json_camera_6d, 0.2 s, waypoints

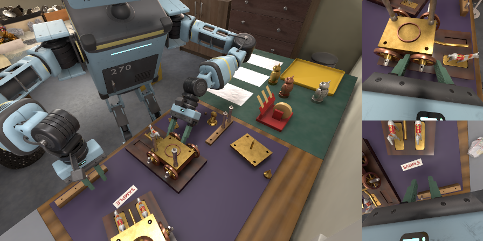R -246 176 568, 15 75 65, -72 53 -45, 29. L -20 66 750, -35 94 5, -74 -31 60, 63. Base. Camera 1399, -3 -71 -70
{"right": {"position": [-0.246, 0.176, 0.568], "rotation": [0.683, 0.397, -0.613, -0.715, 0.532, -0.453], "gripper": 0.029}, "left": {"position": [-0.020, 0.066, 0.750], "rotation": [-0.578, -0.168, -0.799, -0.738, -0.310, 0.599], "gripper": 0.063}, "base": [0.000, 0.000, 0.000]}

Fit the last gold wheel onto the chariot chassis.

{"right": {"position": [-0.246, 0.176, 0.568], "rotation": [0.683, 0.396, -0.613, -0.715, 0.532, -0.453], "gripper": 0.022}, "left": {"position": [-0.020, 0.066, 0.750], "rotation": [-0.571, -0.166, -0.804, -0.742, -0.313, 0.592], "gripper": 0.072}, "base": [0.000, 0.000, 0.000]}
